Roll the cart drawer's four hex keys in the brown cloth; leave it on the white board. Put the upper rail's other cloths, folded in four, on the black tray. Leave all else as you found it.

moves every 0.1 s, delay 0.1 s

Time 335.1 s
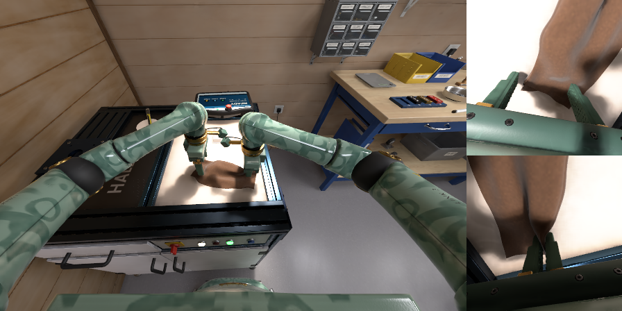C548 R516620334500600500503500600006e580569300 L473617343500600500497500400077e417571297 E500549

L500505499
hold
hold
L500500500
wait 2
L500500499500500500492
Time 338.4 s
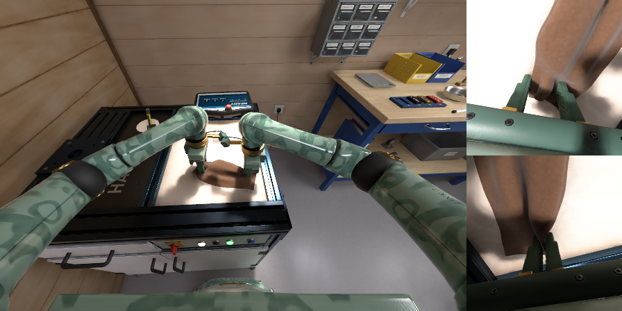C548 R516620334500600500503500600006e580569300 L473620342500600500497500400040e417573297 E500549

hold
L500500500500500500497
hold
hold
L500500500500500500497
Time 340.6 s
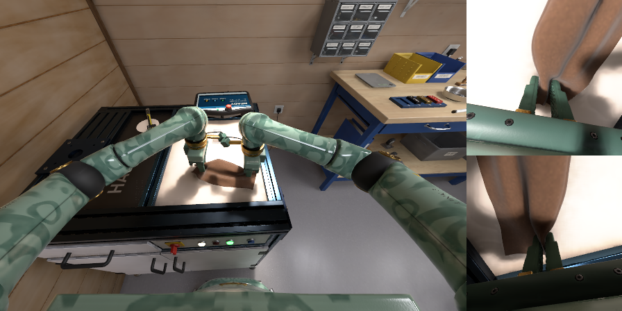C548 R516620334500600500503500600006e580569300 L473620341500600500497500400014e416573296 E500549

L500500498500500500495
hold
L500500499500500500497
L500500498
hold
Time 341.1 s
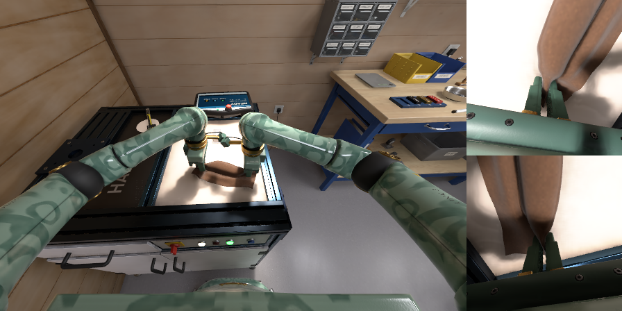C548 R515620334500600500503500600007e579569300 L472619341500600500497500400009e415573296 E500549

hold
L500501499500500500497
hold
hold
hold
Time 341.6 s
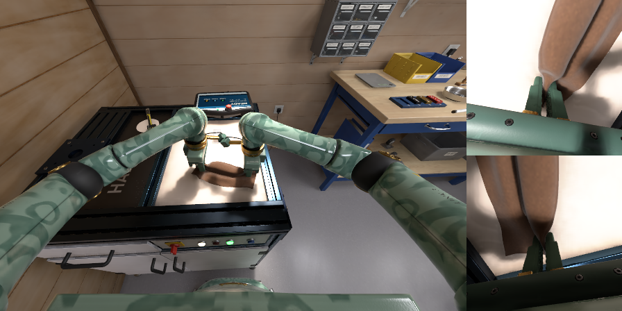C548 R516620334500600500503500600006e580569300 L472619340500600500497500400008e415573296 E500549

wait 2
R500497501 L500497501
R500493502 L500493501
R500491502500500500495 L500491501
R499490502 L500491501
R499490503 L501491501
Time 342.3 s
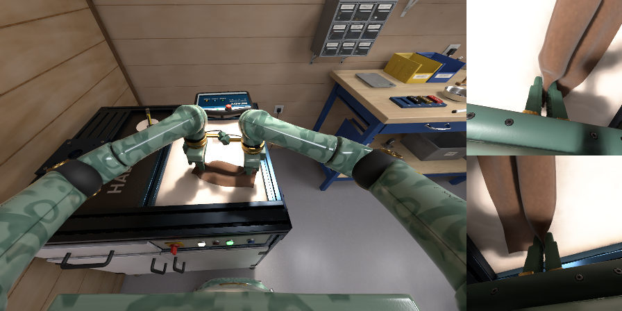C548 R515618334500600500503500600004e579567300 L472617340500600500497500400008e415571296 E500549

R500492504501500500500 L501491502501500500500
R500492504 L500491502
R500492504501500500500 L500491502501500500500
R500492503502500500500 L500492502502500500500
R500492503 L500492502
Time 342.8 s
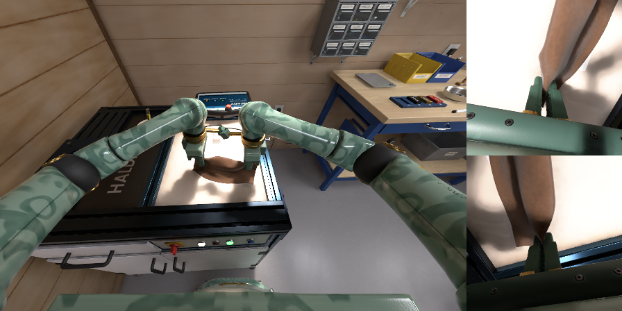C548 R515613337500600501503499600004e579564302 L473613342500600501497501400008e415568298 E500549

R500492504501500500500 L500492502
R500492504501500500500 L500492502501500499500
R500495502
R500498500 L500498500
hold
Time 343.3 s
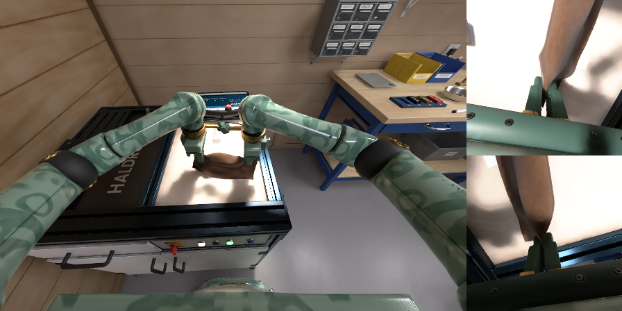C548 R515609339500600503503497600004e579562302 L473609343500600503497503400008e414566299 E500549

hold
hold
R500496504501500500500 L500496503501500500500
R501493509502500500500 L501493508502500500500
R501492512503500500500 L501491510502500500500
R500492512503500500500 L500491510502500500500
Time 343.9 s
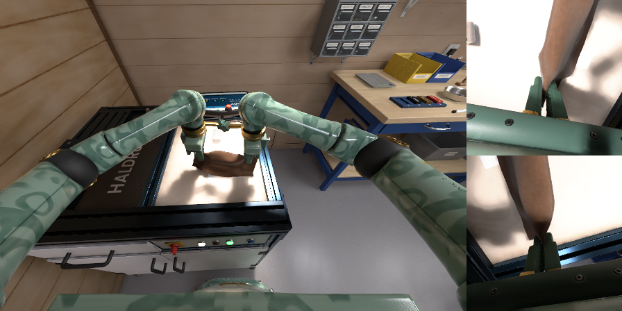C548 R515608341500600504503496600004e578561303 L473608345500600505497505400008e415566299 E500549

R500491511503500500500 L500491509503500500500
R500491511503500500500 L500492509503500500500
R501492511503500500500 L501492509503500500500
R500492512503500500500 L501492510503500500500
R500494514503500500500 L500494512503500500500
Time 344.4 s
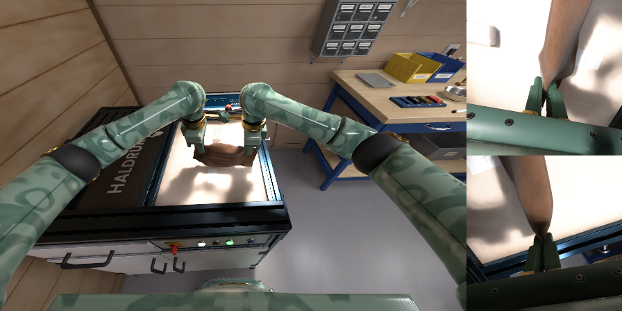C548 R516604347500600509503491600004e577559304 L473604350500600509497509400008e417563301 E500549

R500496516504500500500e493502501 L500496514503500500500
R501497517504500500500e494503500 L500497515504500500500
R501497517504500500500 L501497515504501500500
R500497516505500500500 L501497515504501500500e508503501
R500497516505500500500 L500497515504500500500
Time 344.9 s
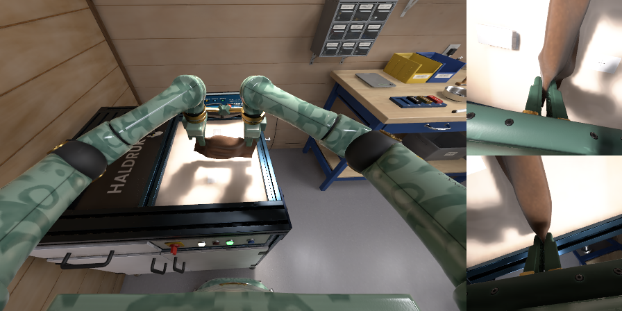C548 R516602355500599514503486599004e573558305 L473602357500599515497515401008e420562302 E500549

R501497517504500500500 L500497515504500500500
R500496517504500500500 L501496515504500499500
R501496516505500500500 L500496515504500499500
R501497515505500500500 L500497514504500500500
R500498509 L501498508503500500500
